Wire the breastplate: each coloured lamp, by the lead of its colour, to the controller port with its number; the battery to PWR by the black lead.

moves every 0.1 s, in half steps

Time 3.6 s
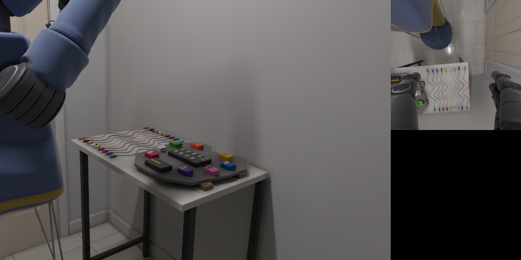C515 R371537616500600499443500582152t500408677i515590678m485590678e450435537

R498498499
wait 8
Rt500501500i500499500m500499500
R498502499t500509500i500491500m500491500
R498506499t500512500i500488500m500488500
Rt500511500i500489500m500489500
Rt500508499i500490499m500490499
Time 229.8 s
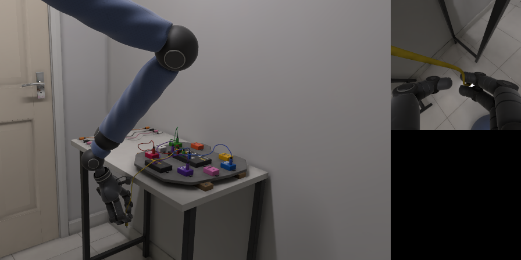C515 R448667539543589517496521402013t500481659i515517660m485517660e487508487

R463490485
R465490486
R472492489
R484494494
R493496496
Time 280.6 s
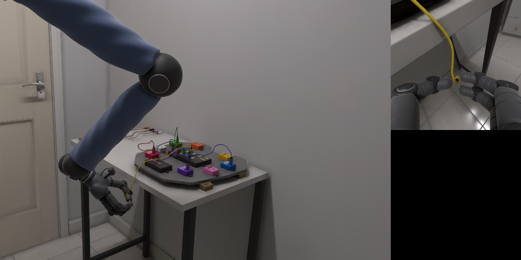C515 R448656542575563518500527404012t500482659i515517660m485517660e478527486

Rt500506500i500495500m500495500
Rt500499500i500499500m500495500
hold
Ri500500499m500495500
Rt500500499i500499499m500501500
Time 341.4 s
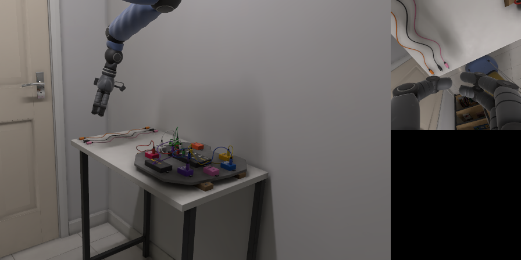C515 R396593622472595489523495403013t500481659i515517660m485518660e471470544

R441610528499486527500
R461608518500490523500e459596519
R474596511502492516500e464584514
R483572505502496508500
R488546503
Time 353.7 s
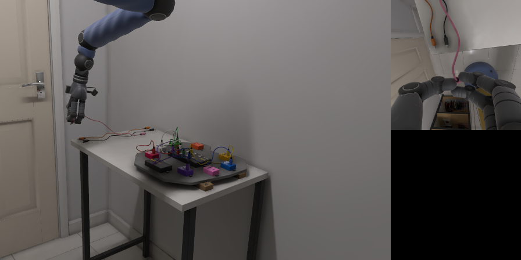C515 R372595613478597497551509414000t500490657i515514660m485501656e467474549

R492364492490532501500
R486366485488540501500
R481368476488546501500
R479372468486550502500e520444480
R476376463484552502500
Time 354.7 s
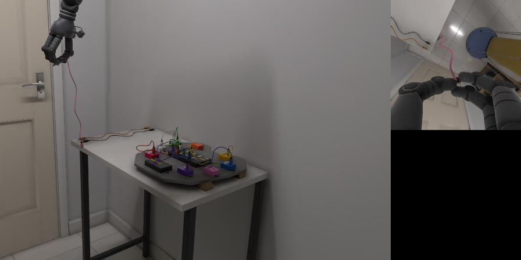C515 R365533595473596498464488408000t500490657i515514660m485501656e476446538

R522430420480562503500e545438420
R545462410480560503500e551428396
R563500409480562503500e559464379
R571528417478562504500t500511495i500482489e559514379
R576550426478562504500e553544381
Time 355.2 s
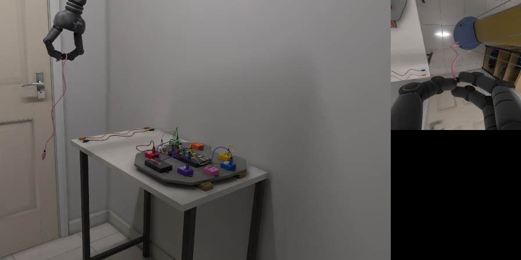C515 R380531573470595498422474444000t500490657i515514660m485501656e489435513

R577556432478562502500
R575560433478562502500
R575560431478562502500
R574558429477562500500
R576558428477562500500e520536373
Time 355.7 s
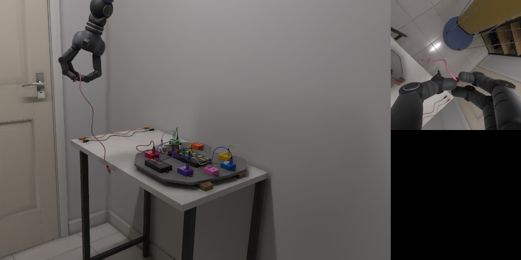C515 R400546556466594497406466500000t500490657i515514660m485501656e499448481

R575558433479562499500e518530371
R577560432477562500500e509530369
R582560433478560502500e502528375
R586558440478560502500e501524384
R594554455477560500500
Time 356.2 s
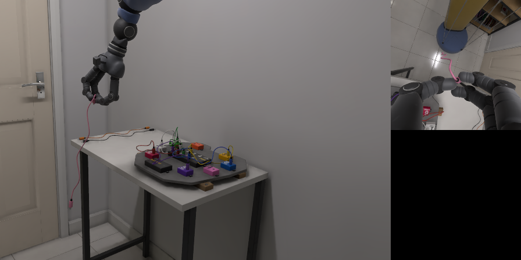C515 R422562539463593498423470556000t500490657i515514660m485501656e501455450

R599558466475560500500
R605550489477558500500t500510495i500481488
R610542508477558500500
R610534527477556500500
R610528541477554500500e502500524
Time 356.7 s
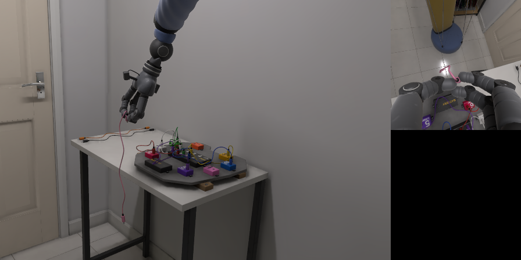C515 R448574539460592498458484589000t500490658i515514660m485501656e500459439

R605522553477552500500
R603518562479552499500
R602516564479550499500
R604518564479548499500
R604522564479546499500e501510584
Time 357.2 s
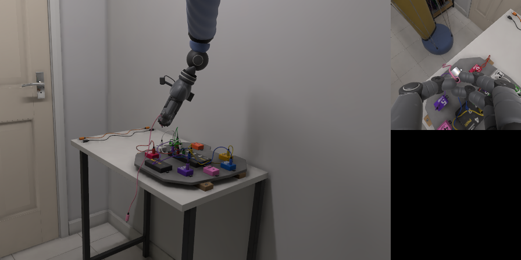C515 R479581555457590498508505600000t500490658i515514660m485501656e501460453

R606526563481542499500e500510595
R602538556483538498500
R593554546485532498500
R571570533491520496500
R546576525
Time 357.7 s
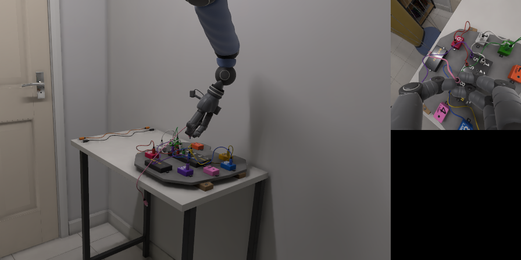C515 R502595567456590498534519592000t500490658i515514660m485501656e500466476

R524562514
R510540508
R501516502
hold
hold
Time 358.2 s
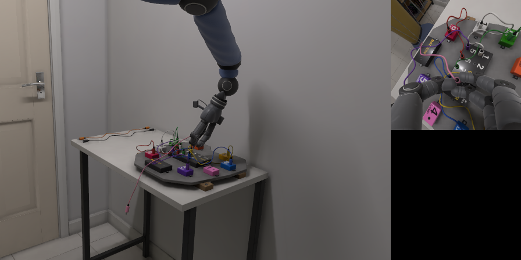C515 R505603569457590498534518592000t500490658i515514660m485501656e498471482

hold
hold
Rt500510496i500480487
hold
R496496499
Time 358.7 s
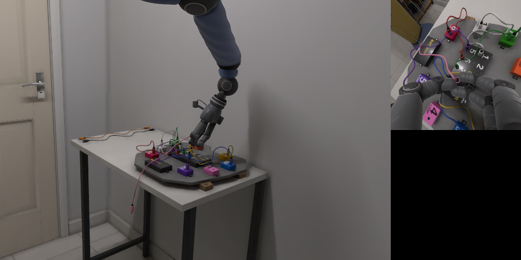C515 R505603569457590498534518593000t500490658i515514660m485501657e498471482

hold
hold
hold
hold
hold
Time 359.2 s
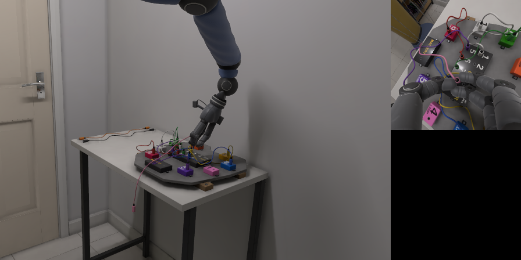C515 R505603569457590498534518593000t500490658i515514660m485501657e498471482

hold
hold
hold
hold
R504504501500502500500
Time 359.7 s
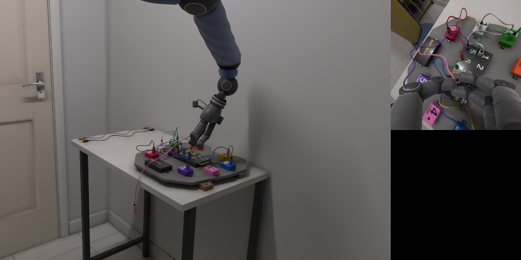C515 R505603569457590499534518593000t500490658i515514660m485501657e498471482

R512512505499504502500
R514522505499504502500
R512526505e490518542
R506526500500502500500
R500518500
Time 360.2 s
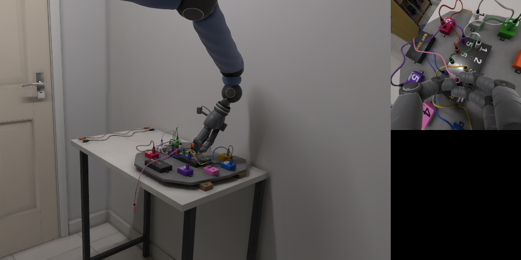C515 R508609570455589499536519591000t500490658i515514660m485501657e497474488

R498514499
R496510499499500498500
R495508497
R498506499
R498508499
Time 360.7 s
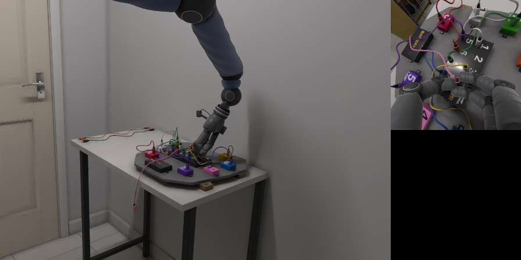C515 R508613570456590499536519591000t500490658i515514660m485501656e496476489

R498508499
R497508497
Rt500509497i500480487
R498504499
hold
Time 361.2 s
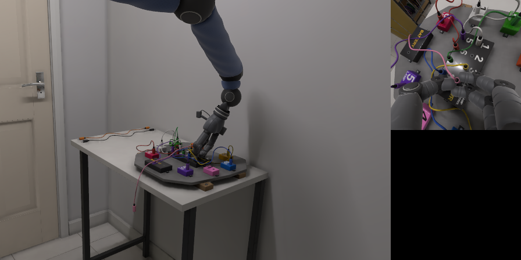C515 R508613570456590499536519591000t500490658i515513660m485501656e496477489

Rt500512495i500478485m500494496
R498506499t500519490i500474481m500489492
R498508499t500520489i500474480
R498510499m500489492
R498512499
R498514499
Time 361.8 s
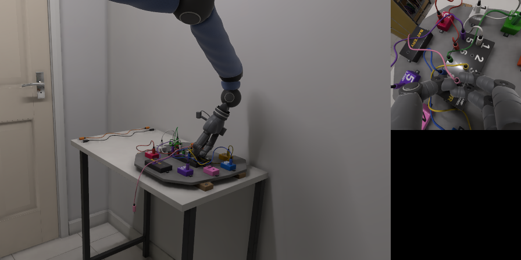C515 R508614570456590499536519591000t500490657i515513658m485499656e496477490

R499514498t500522484i500478489
R499514498
hold
hold
R499516498500500492500
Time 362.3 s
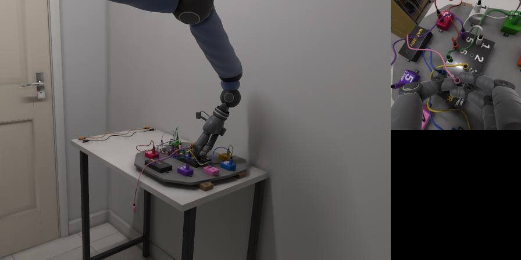C515 R508614570457590499536518592000t500490657i515513659m485499656e496478490

R499518498500500485500
R501518498500500484500
R502520499500502485500
R502520501499502488500
R504520499499502490500
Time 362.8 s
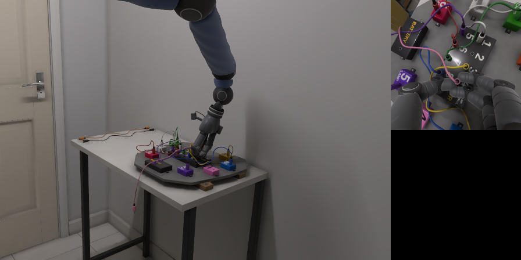C515 R508615570469595500538512592000t500490656i515513659m485499655e497476484

R504520501
hold
hold
R504522499500500500500
R506526498
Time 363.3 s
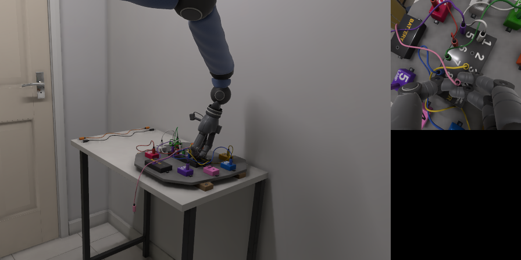C515 R509616570472596501538510592000t500489656i515512658m485498655e497476482

R506528498
R506530498
R506532498
hold
hold
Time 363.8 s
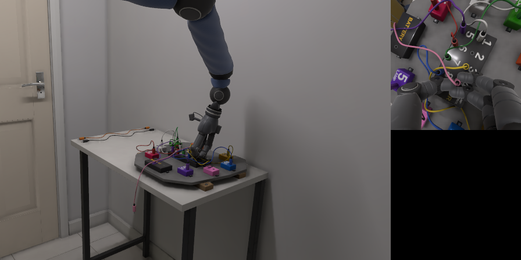C515 R509616570473596502538509592000t500489656i515512658m485498654e497476482

R502518499499500502500
R498506499500500500500
R496498499
R498492499
R496490501
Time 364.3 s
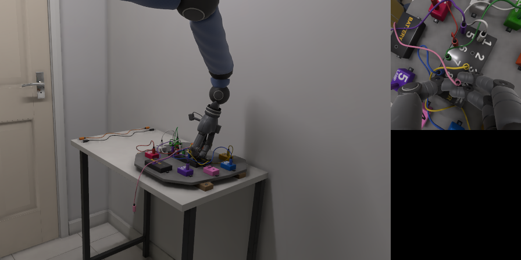C515 R509615570473596502538509592000t500490656i515512659m485499655e498475480

hold
Rt500523484i500477487
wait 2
Rt500520485i500479488m500492493
Rt500509493i500488494m500502499
Rt500495500i500500499m500514503
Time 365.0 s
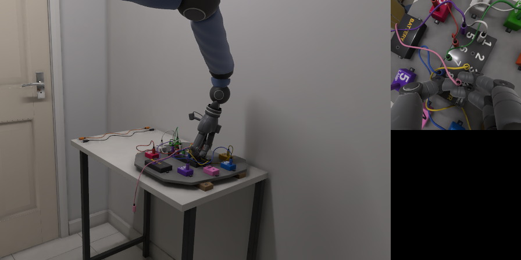C515 R508615570473596502538509592000t500491657i515513660m485501656e498475479

Rt500490502i500504500m500517504
Rt500490502i500505500
Rt500492501i500505500m500510503
Rt500497500i500502500m500507502
Rt500501500m500506503
Ri500499500m500506503
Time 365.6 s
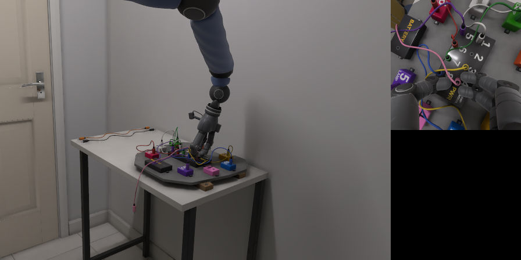C515 R508614570473596502538509592014t500481659i515518660m485516659e498474479

Rt500501500m500506503
hold
Rm500506504
hold
R498488499e499494511
R498468499
R502434499m500502502
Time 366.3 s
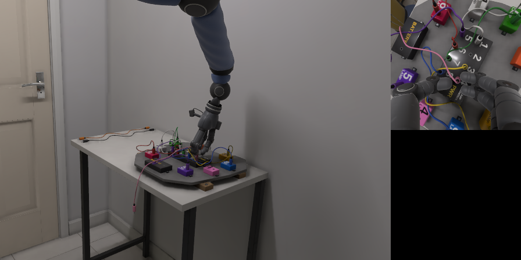C515 R509610570473596502538509592016t500481658i515517660m485522662e498472479

R505400497m500497499
R495388489506486498500m500496498
R470402479513460495500e510454450
R446430467520436491500e508462436
R434458461524426488500m500499499e505472431
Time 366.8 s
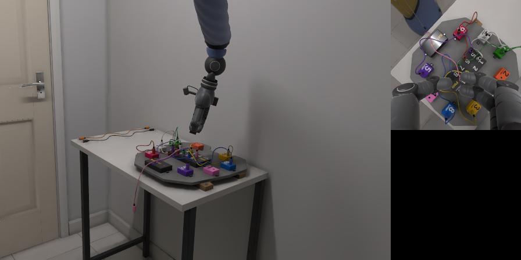C515 R503588566478597505507497600014t500481658i515517660m485518661e501461465

R431478458524422488500
R432492460521420486500
R434500461521418484500
R436504461520416482500
R438506460518418483500
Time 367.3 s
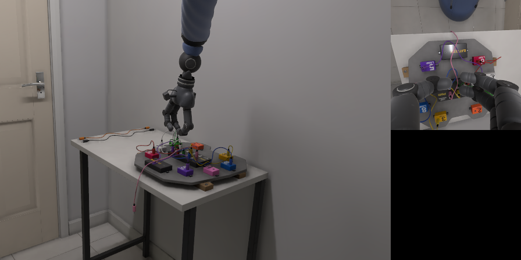C515 R488587557486599510443484581014t500481658i515517660m485518660e501458448

R438506460518418481500e497498455
R440508462515416479500e496496462
R440508462515416478500
R440508462513416478500
R440510460510418477500
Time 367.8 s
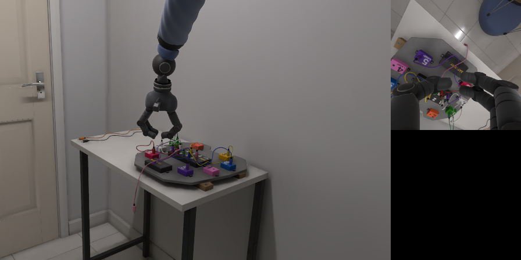C515 R472590546496598517401494510014t500481658i515517660m485518660e499459437

R442510459508416475500
R441512458507416473500
R441514458505416472500e495506472
R441518458505418472500e494504477
R444524461503418470500
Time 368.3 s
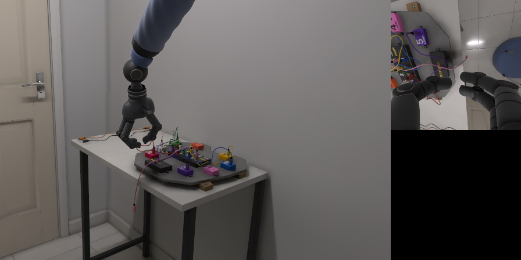C515 R458595536506597523422519440014t500481658i515517660m485518660e498460431

R448534460500418469500
R454544465498420469500
R461554469498424469500
R471558475496428470500
R480564478496430470500e499520513
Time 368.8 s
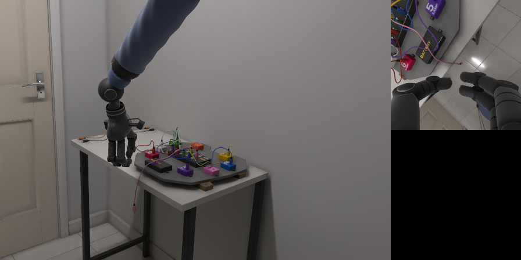C515 R448608528515595528485530406014t500481658i515517660m485518660e498466432

R488568487494432470500e502524516
R493576489494434469500e500534525
R496584493492436469500e501542537
R498598494494450477500e500548548
R499612498498470486500e497558559
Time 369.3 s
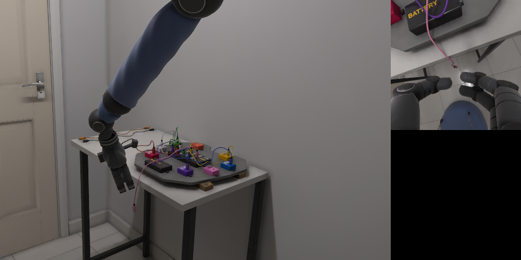C515 R447628526522593531538521410014t500481658i515517660m485518660e499475443

R499614498500486494500e493562562
R499600498
R500576500e489552530
R498550499e490542501
R498522499e493524489
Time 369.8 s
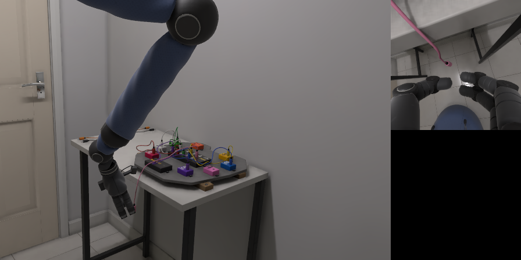C515 R447653526522592532544520412014t500481658i515517660m485518660e496490454

hold
hold
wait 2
R498498501
hold
R500498500
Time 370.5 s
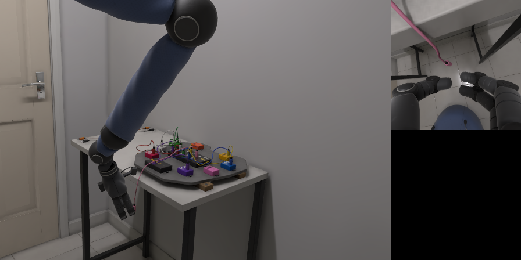C515 R447653526522592532544520413014t500481658i515517660m485518660e496491453

R500498500
hold
hold
R501504512497500497500e497514503
R502510524494500493500e492528510
R506516531492500492500
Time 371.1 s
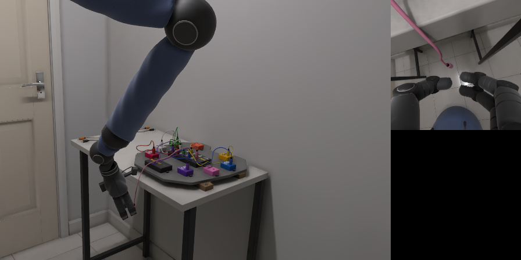C515 R448655529524592531545518412014t500481658i515517660m485518660e495494454

R509514533492500494500
R511512532495500495500
R511508526
R509504518
R507500511
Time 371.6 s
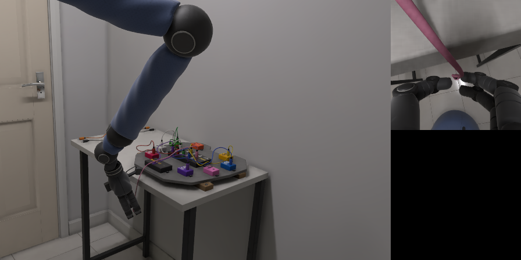C515 R452658536527592527545513412014t500481658i515517660m485518660e494497462

R503498505
hold
hold
Rt500504500i500496500m500496500
Rt500505500i500495500m500495500
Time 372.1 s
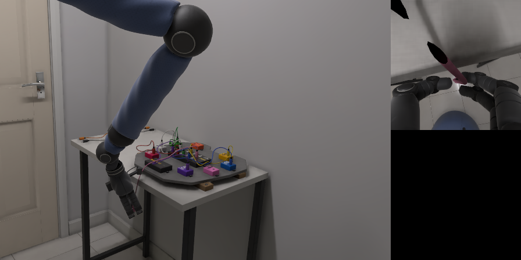C515 R452658537527592527545513412012t500482658i515517660m485517660e494497462

Ri500495500m500495500
Rt500504500i500495500m500495500
Rt500498500i500500499m500495500
Ri500500499m500495500
Rt500502498i500497498m500499499
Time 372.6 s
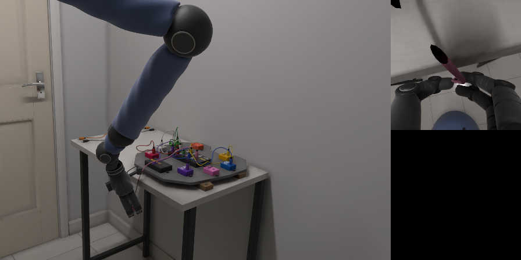C515 R452658537527592527545513412005t500484659i515514660m485509660e494497462

Rt500510495i500492497m500496497
Rt500515492i500487494m500492494
Rt500514492i500486493m500491494
Rt500512493i500484492m500493496
hold
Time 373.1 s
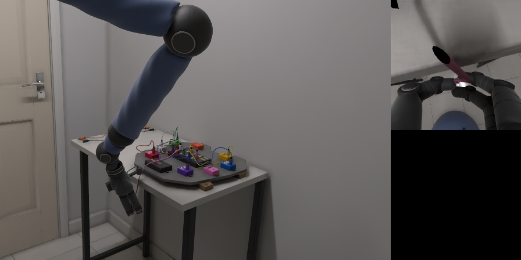C515 R452658537527592527545513412000t500489657i515513660m485502655e494497462

Rt500510494m500497499
Rt500507497i500487494m500500501
Rt500504499i500490496m500503502
R495494497i500490495
R489482490
R481462484
